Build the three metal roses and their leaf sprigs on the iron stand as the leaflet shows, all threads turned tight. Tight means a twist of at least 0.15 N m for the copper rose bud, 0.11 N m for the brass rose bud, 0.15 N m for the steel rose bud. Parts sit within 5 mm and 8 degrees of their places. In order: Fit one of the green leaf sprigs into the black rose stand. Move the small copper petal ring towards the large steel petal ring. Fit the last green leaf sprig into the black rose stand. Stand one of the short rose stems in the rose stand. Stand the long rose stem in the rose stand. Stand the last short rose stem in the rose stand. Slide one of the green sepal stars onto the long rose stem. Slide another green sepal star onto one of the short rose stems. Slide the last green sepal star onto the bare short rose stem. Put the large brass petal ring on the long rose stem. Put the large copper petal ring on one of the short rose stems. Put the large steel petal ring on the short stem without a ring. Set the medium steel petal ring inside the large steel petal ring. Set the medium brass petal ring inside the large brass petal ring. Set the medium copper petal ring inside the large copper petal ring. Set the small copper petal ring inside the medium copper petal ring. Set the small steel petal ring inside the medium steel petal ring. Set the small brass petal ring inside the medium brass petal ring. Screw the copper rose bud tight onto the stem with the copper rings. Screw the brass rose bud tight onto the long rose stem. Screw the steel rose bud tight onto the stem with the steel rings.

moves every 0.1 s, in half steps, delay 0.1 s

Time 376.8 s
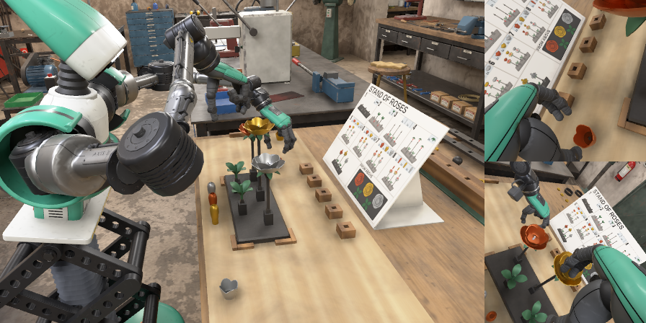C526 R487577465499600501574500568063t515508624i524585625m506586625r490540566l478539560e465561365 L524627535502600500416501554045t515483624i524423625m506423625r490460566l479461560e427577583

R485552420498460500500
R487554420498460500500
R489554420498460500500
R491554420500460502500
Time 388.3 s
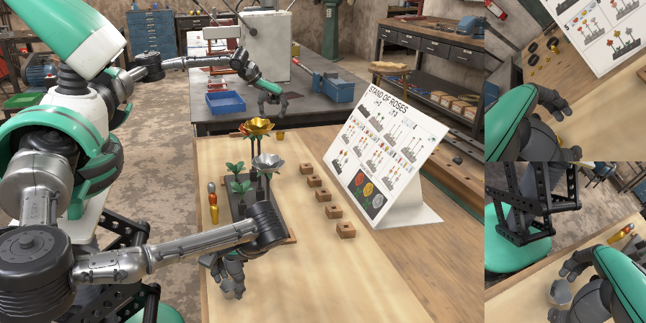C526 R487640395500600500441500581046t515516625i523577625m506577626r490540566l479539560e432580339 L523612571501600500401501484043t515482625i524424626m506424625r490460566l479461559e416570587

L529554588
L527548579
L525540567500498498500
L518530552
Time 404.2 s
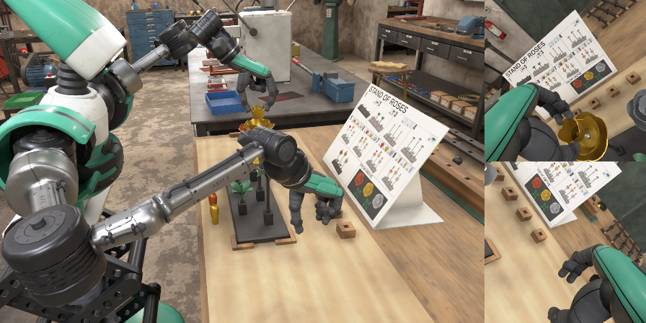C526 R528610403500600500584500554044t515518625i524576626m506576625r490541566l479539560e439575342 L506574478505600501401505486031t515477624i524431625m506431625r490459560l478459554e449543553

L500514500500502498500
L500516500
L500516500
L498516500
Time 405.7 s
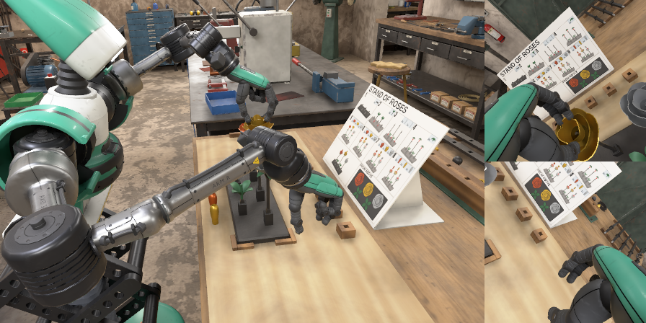C526 R528610403500600500584500554044t515518625i524576626m506576625r490541566l479539560e439575342 L506580477505600501401505487031t515477624i524431625m506431625r490459560l478459554e450546554

Lt500501500i500499500m500499500
Lt500502500i500498500m500498500
Lt500503500i500497500m500497500
Lt500504500i500497500m500496500
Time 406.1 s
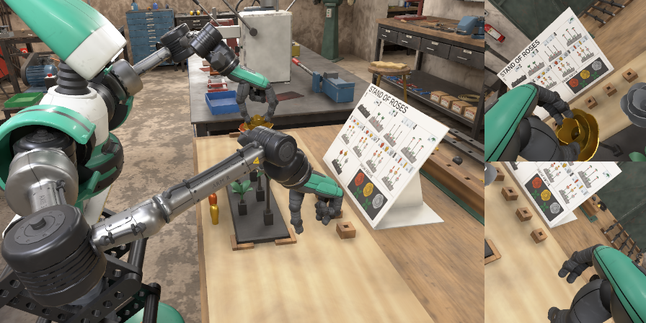C526 R528610403500600500584500554044t515518625i524576626m506576625r490541566l479539560e439575342 L506580477505600501401505487033t514478624i524429626m506430624r490459560l478459554e450546554

Lt500505500i500497500m500494501
Lt500506500m500494501
Lm500494501
Lt500506501m500494501
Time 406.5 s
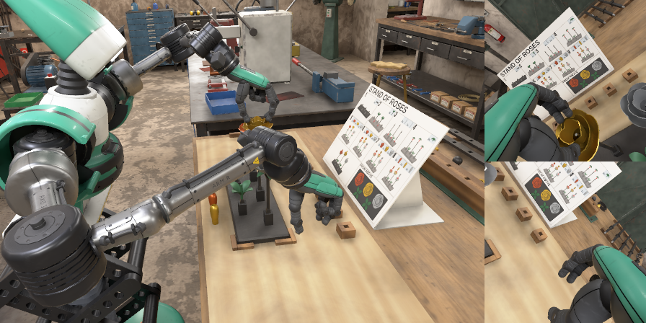C526 R528610403500600500584500554044t515518625i524576626m506576625r490541566l479539560e439575342 L506580477506600501401506487038t514480624i524426626m506427624r490459560l478459554e450546554

L500494502t500506501
L500476500m500499500
L494462499500496500500t501503500m500503500
L482460498500490500500t501498500i500499500r500500502l500500502e493474487
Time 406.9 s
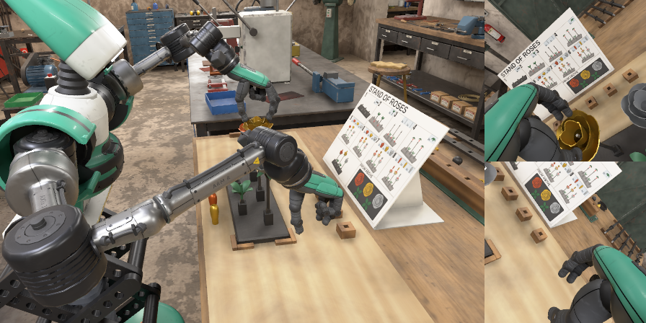C526 R528610403500600500584500554044t515518625i524576626m506576625r490541566l479539560e439575342 L506577477505600501401505487046t514485625i524426626m506422625r490459560l478459554e449544553

L466468494500482502500t500497500m500501500r500500503l500500503e494472483
L451482493500478502500t500497500i500499500r500500503e494474485
L435500491500476502500t500498500r500500502l500500502e494476485
L425516490500474502500r500500502e487468487
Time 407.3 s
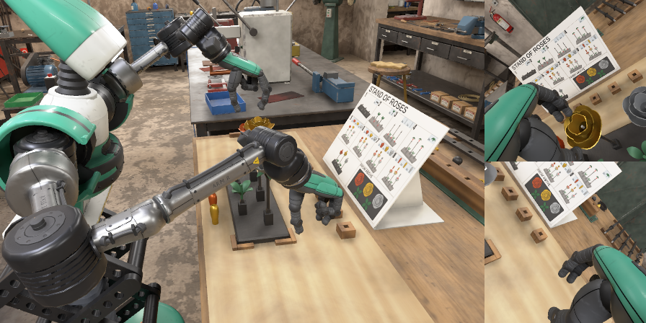C526 R528609403500600500584500554044t515518625i524576626m506576625r490541566l479539560e439575342 L498572476504600501403504475044t515483625i524425626m506424625r490459563l478460557e448539550

L423538489498472504500r500500502e486466482
L427556490498472504500l501501501e482462478
L437574491500474504500r500501501e495476475
L450584495500476502500r500501501e511496473
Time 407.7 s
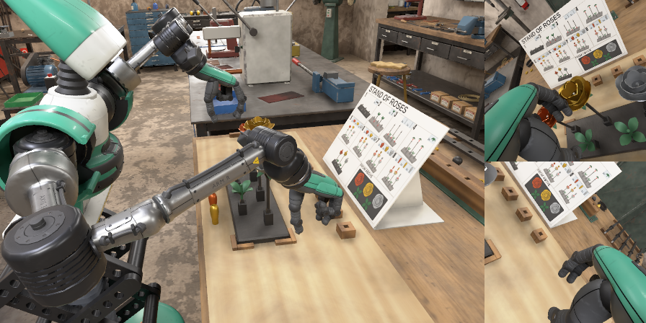C526 R528610403500600500584500554044t515518625i524576626m506576625r490541566l479539560e439576342 L483581474503600500410503456043t515482625i524425626m506424625r490459565l478460558e445532546

L462594496500478502500l500501501e523512472
L470600497498482504500e529524475
L478600498498486504500e531530473
L486596498500488502500e531532471
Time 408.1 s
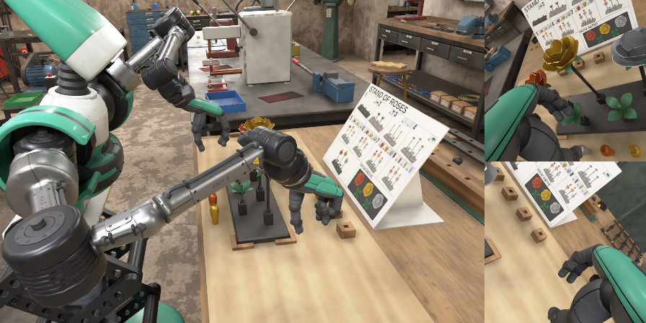C526 R528610403500600500584500554044t515518625i524576626m506576625r490541566l479539560e439575342 L475601473501600500417501444043t515482625i524425626m506424625r490460566l478461559e451536541

L490590499500492500500e527530471
L494580499500494500500
L498564500
L498552500
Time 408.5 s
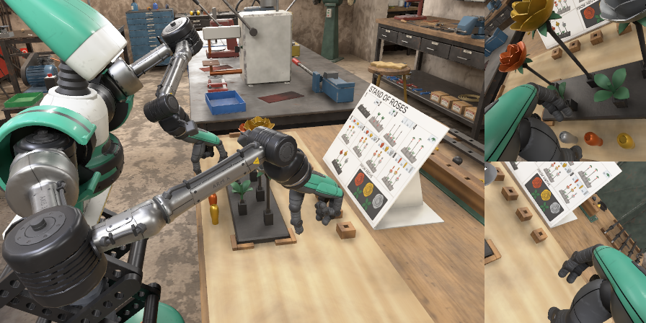C526 R528610403500600500584500554044t515518625i524576626m506576625r490541566l479539560e439576342 L474619473500600500421500439043t515482625i524425626m506424625r490460566l478461559e456543536

L498534500
hold
L500502500
hold
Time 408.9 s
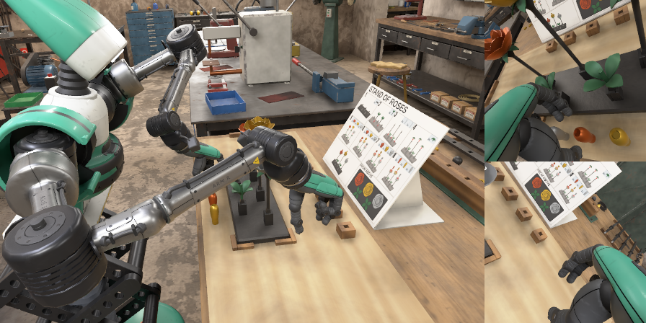C526 R528610403500600500584500554044t515518625i524576626m506576625r490541566l479539560e439576342 L473625472501600500421500439043t515482625i524425626m506424625r490460566l478461559e457545535

hold
L500512500t500499500i500502500
L500526500t501492499i499505499m500503499r500499499l501499499
L500534500t500497500i500503500m500502500r500499500l501500500
L500532500t500495499i500503499m500502500
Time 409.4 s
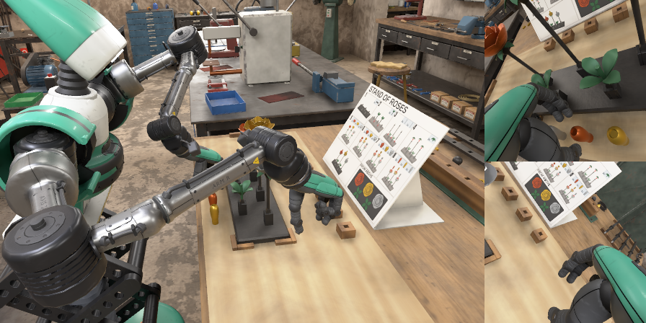C526 R528610403500600500584500554044t515518625i524576626m506576625r490541566l479539560e439576342 L474629472500600500421500439035t516478624i523428625m506426625r490460565l479461559e459547534

L500528502t500489498i500506499m500506499r500500498l500500498
L498524500t500501500i500499500m500501500r500501500l500500501e505508490
L498520500r500500501l500500501e503502490
L500516500m500498501e503504492
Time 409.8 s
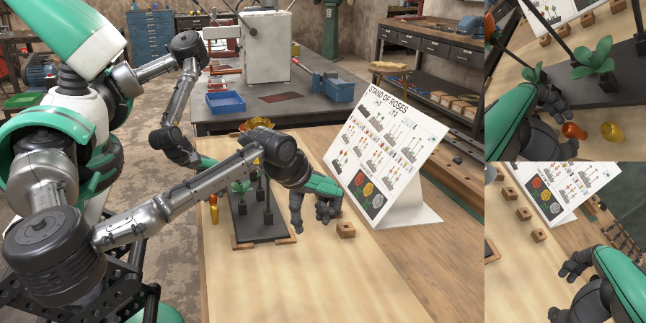C526 R528610403500600500584500554044t515518625i524576626m506576625r490541566l479539560e439576342 L473635472500600500421500439032t515476624i524429625m506428625r490460566l479461559e460549532

hold
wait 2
L500500500
Lt500498500i500502500m500503500
Lt500492500i500508500m500508500
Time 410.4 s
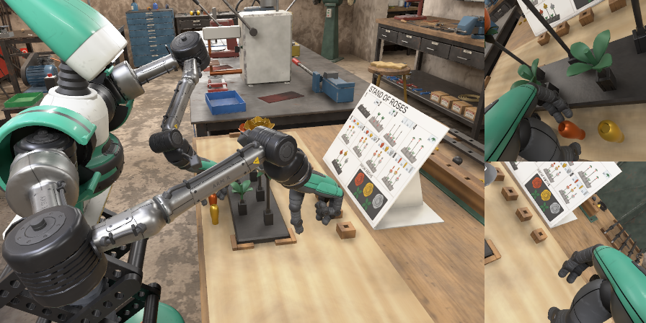C526 R528610403500600500584500554044t515518625i524576626m506576625r490541566l479539560e439576342 L474636472500600500421500439035t515478624i524428625m506428625r490460566l479461560e460550532

Lt500494500i500506500m500506500
Lt500495499i500502499m500502499r500500499l500500499
Lt499500500i500501500m500502500r499500500l500499500
Lt500498500i500503500m500504500l500500501
Ll500500501
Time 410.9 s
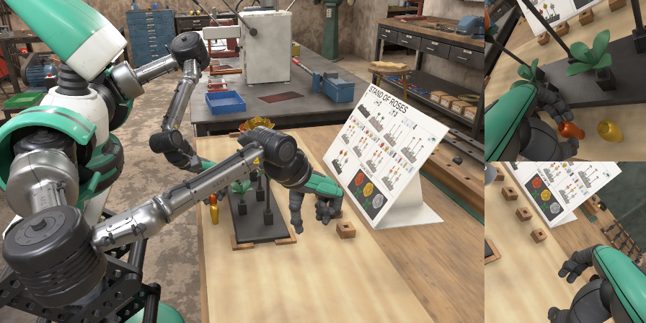C526 R528610403500600500584500554044t515518625i524576626m506576625r490541566l479539560e439576342 L474636472500600500421500439022t515472624i524434625m506435625r490460566l479461559e460550532

Lt500497500i500504500m500504500
Lt500499500i500499500m500501500l500500499
Lt500494499i499501500m500502499r501500498
Lt501490497i499504499m500504498r501500497l501500497
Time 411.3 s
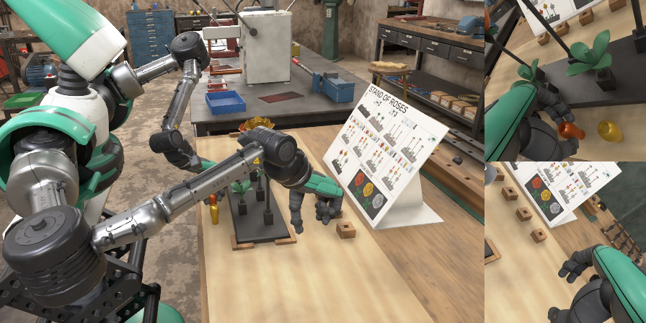C526 R528610403500600500584500554044t515518625i524576626m506576625r490541566l479539560e439576342 L474636472500600500421500439019t515471624i524436625m506437626r490460566l478461560e460550532

Lt501489497i499505499m500506498r500500497
Lt501489497i499507498m500507497r500500497l501499497
Lr500500497
Lt501489497r500500497l500500498
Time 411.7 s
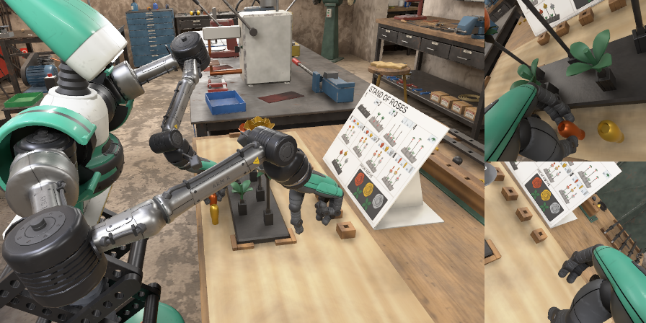C526 R528610403500600500584500554044t515518625i524576626m506576625r490541566l479539560e439576342 L474636472500600500421500439017t515469624i523437625m506438625r490460562l479460556e460550532

L500494500r500500497l500500498
L498490500
L500486500r500499497l500499498
L500486500
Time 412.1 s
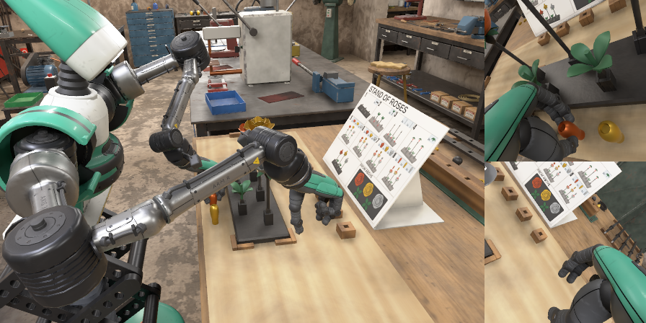C526 R528610403500600500584500554044t515518625i524576626m506576625r490541566l479539560e439576342 L474635472500600500421500439017t515469624i523437625m506438625r490460559l479460554e460549532

L500486500
L498486500t500488496r499499499l500499498
L498482500t500487496m500507497
L500476502r500499499
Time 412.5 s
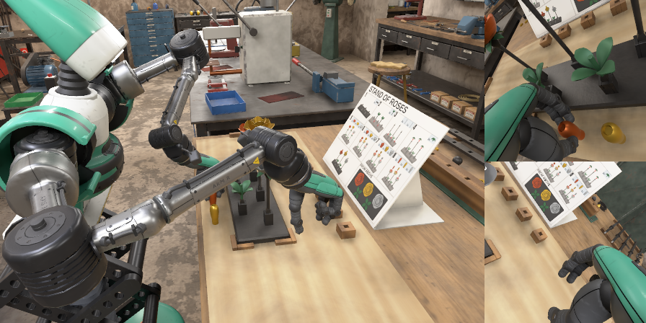C526 R528610403500600500584500554044t515518625i524576626m506576625r490541566l479539560e439576342 L474632472500600500421500439017t515469624i523437625m506438625r490458557l478459552e459548533

L500466504r500499499
L499458506
L499452512500498500500
L498446522
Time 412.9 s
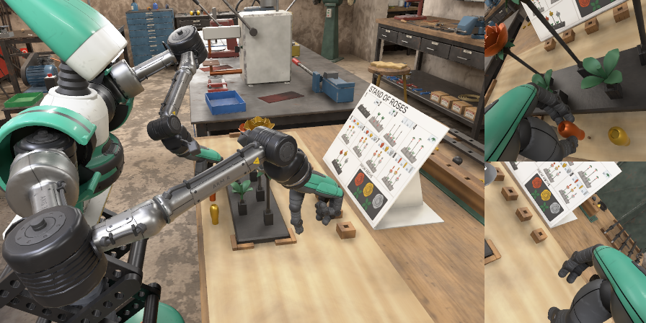C526 R528610403500600500584500554044t515518625i524576626m506576625r490541566l479539560e439576342 L473625473501600500421500439016t515469624i523437625m507438625r490457556l478458551e457544537

L500440532500496500500e471472543
L504434541500494500500e464470550
L507428549500492500500e457472558
L512424554500490500500
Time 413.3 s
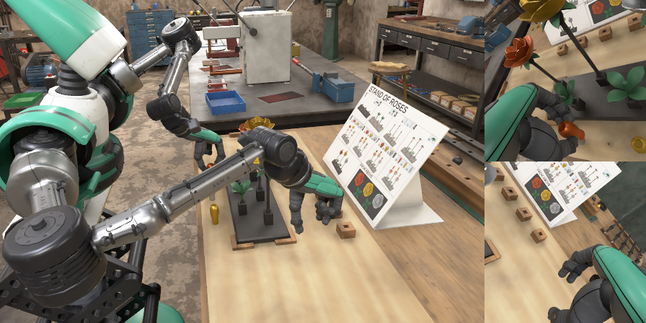C526 R528610403500600500584500554044t515518625i524576626m506576625r490541566l479539560e439576342 L474613480501600499423500436016t515469624i523437625m507438625r490457556l478458551e450539547

L520418559500486500500e451478557
L527416561502482500500e443464544
L538414559502480500500e446464532
L544418553500478500500e461478522
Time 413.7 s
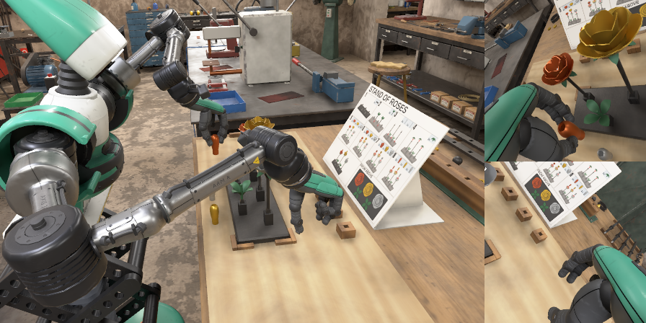C526 R528610403500600500584500554044t515518625i524576626m506576625r490541566l479539560e439576342 L478596493501600500430500428016t515469624i523437625m507438625r490457556l478458551e439533557

L551424546500476500500
L554434540500474500500e487480493
L555446530502476500500e490472477
L556454522502476498500e499476472
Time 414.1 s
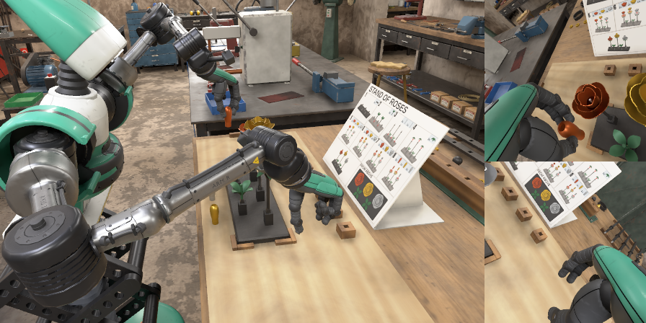C526 R528610403500600500584500554044t515518625i524576626m506576625r490541566l479539560e439576342 L489581502500600499444499417016t515469624i523437625m507438625r490457556l478458551e435529556

L553468516500478498500e513490471
L549480511500480500500e519496472
L540502506500482500500
L530516501500484498500
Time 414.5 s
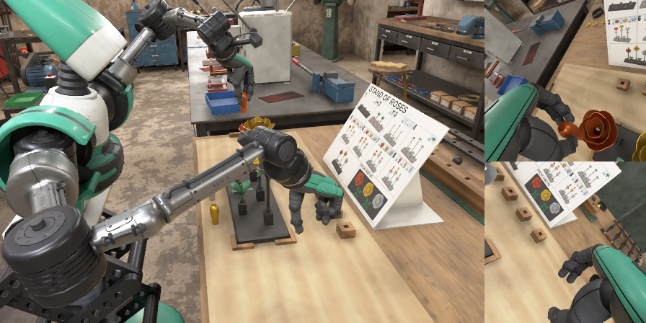C526 R528609403500600500584500554044t515518625i524576626m506576625r490541566l479539560e439575342 L499575505500600499457499410016t515469624i523437625m507438625r490457556l478458551e438528551

L516516500500490498500
hold
hold
hold
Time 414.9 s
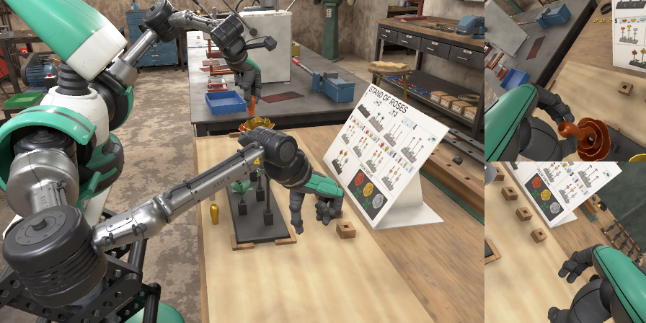C526 R528610403500600500584500554044t515518625i524576626m506576625r490541566l479539560e439575342 L503578505500600499462499407016t515469624i523437625m507438625r490457556l478458551e440529549

hold
L500514500
L500530500
L500536500
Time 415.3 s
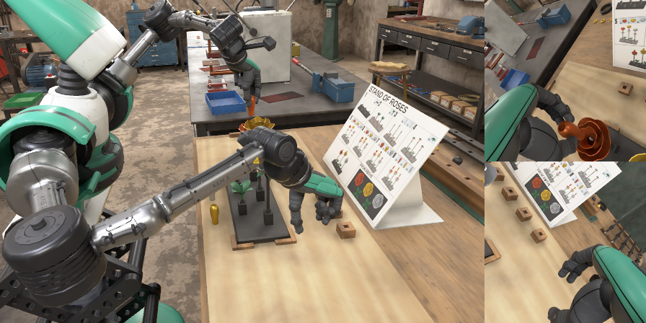C526 R528610403500600500584500554044t515518625i524576626m506576625r490541566l479539560e439575342 L502580505501600499462500407016t515469624i523437625m507438625r490457556l478458551e441530550

L500530502
L498524502
L498518500
L500516500
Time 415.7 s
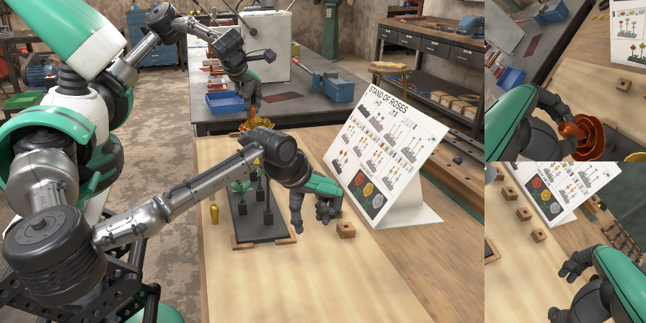C526 R528610403500600500584500554044t515518625i524576626m506576625r490541566l479539560e439575342 L502586505501600499462499407016t515469624i523437625m507438625r490457556l478458551e442531550

L500514500
L500508500
hold
L498498500
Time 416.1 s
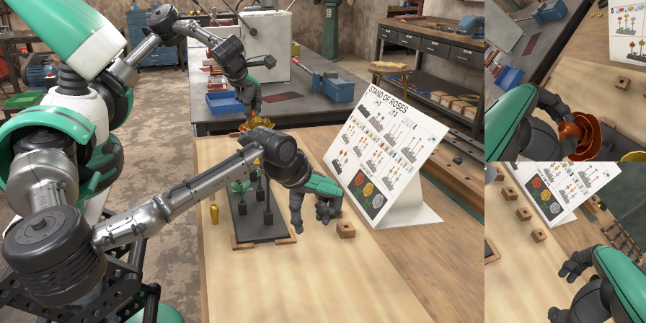C526 R528610403500600500584500554044t515518625i524576626m506576625r490541566l479539560e439575342 L503589505501600499462499407016t515469624i523437625m507438625r490457556l478458551e443532550

hold
Lt502485496i500508498m499509497
L500500502500506500500t503477492i499511496m499512495
L500502502500518500500e489496511
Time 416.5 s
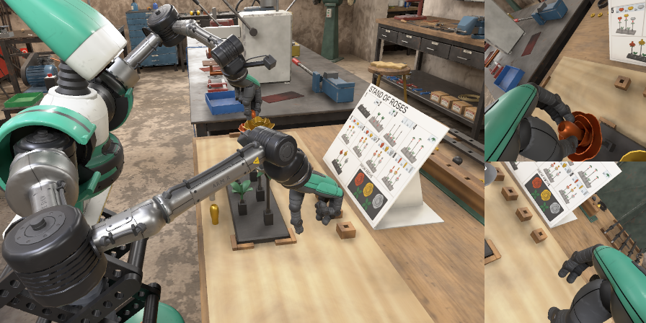C526 R528610403500600500584500554044t515518625i524576626m506576625r490541566l479539560e439575342 L503589505501600499462499407016t515469624i524438625m506438625r490457556l478458551e442532551

L498502502500550500500m499512495
L498500502500582500500t502479492i498510497
L498500502500600500500e453528579
L500500502500604500500t500480493m501510496
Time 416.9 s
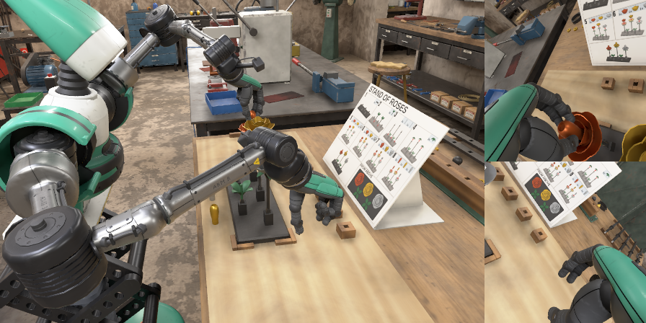C526 R528610403500600500584500554044t515518625i524576626m506576625r490541566l479539560e439576342 L502590506500600499428500431015t517468624i524438625m505439625r490457556l478458551e436535562

L500500500500604500500t500481493
L500500500500604500500t499482494r500499500e450552571
L500500500500604500500i498509497m500510496
L498500500498604500500t499483494m500509496
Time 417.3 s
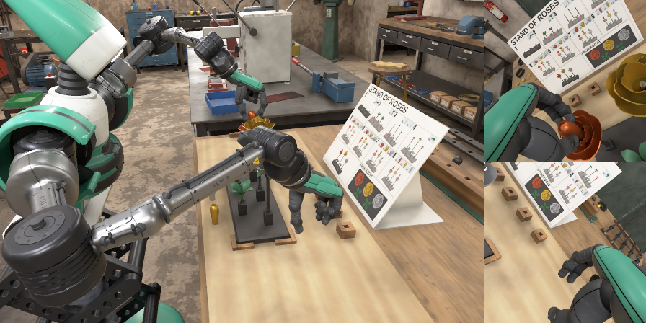C526 R528610403500600500584500554044t515518625i524576626m506576625r490541566l479539560e439576342 L502589506500600500400500498015t516468624i524438625m506438625r490457556l478458551e426545576

L500500500498604500500t499484495i499508498e480550534
L500500500498604500500
L500500500498604500500
L500500500498604502500t499485495i498507498m499508497
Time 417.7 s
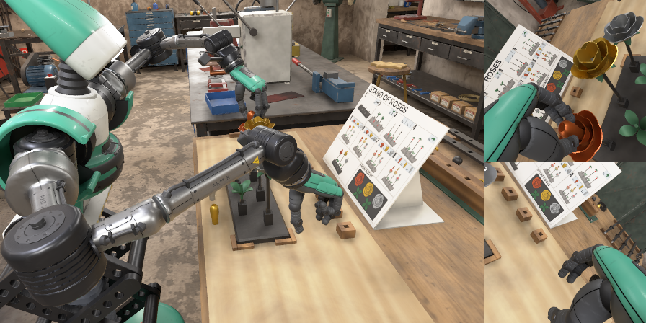C526 R528609403500600500584500554044t515518625i524576626m506576625r490541566l479539560e439575342 L502589506501600501424500565015t516469624i525438625m506438625r490457556l478458551e425554580

L500500500500604502500i498506498e547522479
L500500498500604502500t499486496
L500500498498604500500m501507497e567510455
L500500498498606502500
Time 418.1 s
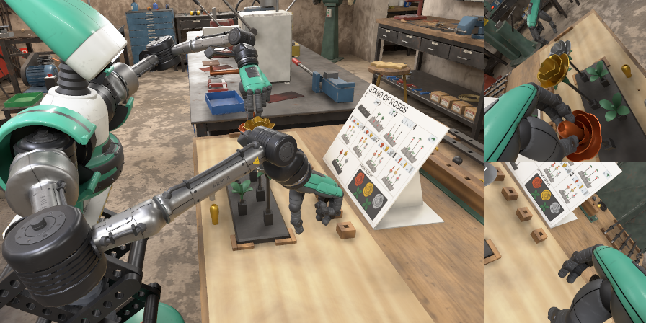C526 R528610403500600500584500554044t515518625i524576626m506576625r490541566l479539560e439576342 L502589506501600500487500599016t516469624i524438625m505439625r490457556l478458551e436558574

L498500500500606502500
L498500498502604502500e569498425
L498500498502604500500
L498500498502598500500
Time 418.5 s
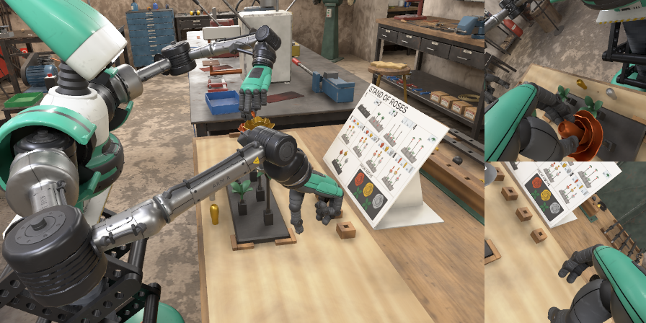C526 R529609403500600500584500554044t515518625i524576626m506576625r490541566l479539560e439575342 L503589506501600499558500582016t516469624i524438625m506438625r490457556l478458551e450558560

L498500498502564502500
L498500498502526502500
hold
hold
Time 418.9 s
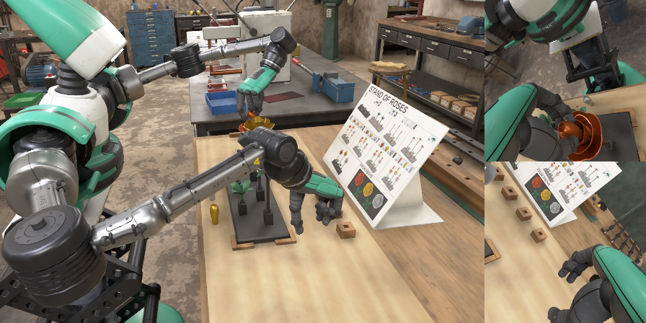C526 R528610403500600500584500554044t515518625i524576626m506576625r490541566l479539560e439575342 L502589506501600499584500555016t516469624i524438625m506438625r490457556l478458551e454559554

L500500502502498500500t499489497i499504499m500506498
L500500502502496500500t500496499i500501499m500502499
L500500500500490500500t500501500i500499500m500499500
L498500500500478500500t500501500i500499500m500499500e488498519
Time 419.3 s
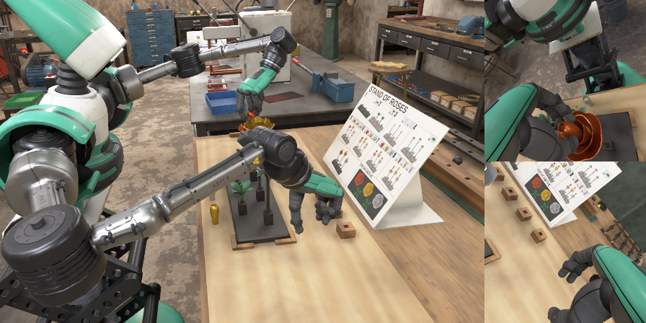C526 R528610403500600500584500554044t515518625i524576626m506576625r490541566l479539560e439575342 L502589506501600500583500556017t515470624i524437625m506438626r490457556l478458551e454559554

L498500502500446500500t500502500i500498500m500498500
L500500502500412500500t500502500i500498500m500498500e448494569
L500496502498394498500t500504500i500495500m500495500r500501501l500501501
L498494502498390498500r500500503
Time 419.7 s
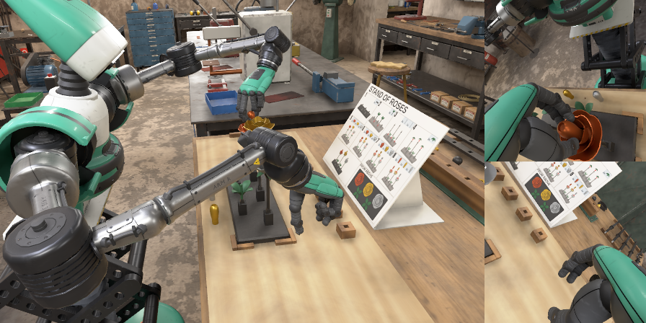C526 R529609403500600500584500554044t515518625i524576626m506576625r490541566l479539560e439575342 L503590506500600500550499587022t515472624i524435625m506435626r490457556l478458551e445558566

L498498500498390500500r500501504l501502505
L500498500498390500500r500501503l501501504e425490556
L500498500498390498500r500503504
L500496500498390498500i499500500r500502504l500500502
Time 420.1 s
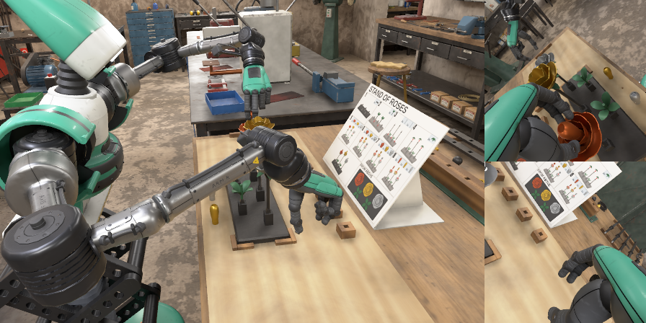C526 R528610403500600500584500555044t515518625i524576626m506576625r490541566l479539560e439576342 L503589506500600501475499597029t515475624i524431625m506431626r490458560l479460555e431556577

L498494500498392498500r500502503e450468519
L498496498498392498500r500500502l500500502
L500496498500390498500r500500502
L502498498500390498500l500500502
